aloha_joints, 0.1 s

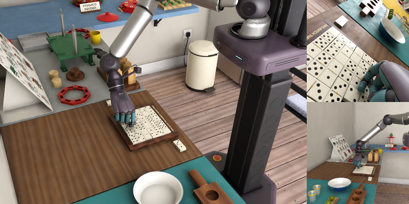R joints 53 90 51 77 -32 49 -102, 512 -64 19, 0 0 -100, -3 100 0, 11, tips 17 28 107, 18 64 108, 7 45 62, -10 43 55, -22 42 51. Torso joints 811. Base. Camera 910 896 869, -38 -72 -58, -89 45 3
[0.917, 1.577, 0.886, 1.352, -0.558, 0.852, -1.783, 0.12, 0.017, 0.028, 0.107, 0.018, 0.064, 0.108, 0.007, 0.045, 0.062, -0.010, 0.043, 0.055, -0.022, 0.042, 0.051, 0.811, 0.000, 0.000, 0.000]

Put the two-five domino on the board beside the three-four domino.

[0.917, 1.578, 0.885, 1.352, -0.558, 0.851, -1.783, 0.11, 0.017, 0.027, 0.107, 0.018, 0.065, 0.108, 0.007, 0.045, 0.062, -0.010, 0.043, 0.055, -0.021, 0.041, 0.051, 0.811, 0.000, 0.000, 0.000]
